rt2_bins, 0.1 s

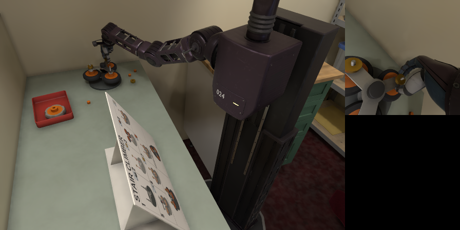R 167 -778 104, 1 1 -100, -15 -99 -1, 26, tips 10 20 104, 20 59 105, 5 60 105, -8 33 51, -18 34 46. Base. Camera 629 371 746, -47 -59 -65, -80 61 2

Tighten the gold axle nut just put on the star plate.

0 127 127 128 129 128 172 198 128 128 128 128 128 128 128 128 128 128 128 128 128 128 128 128 128 128
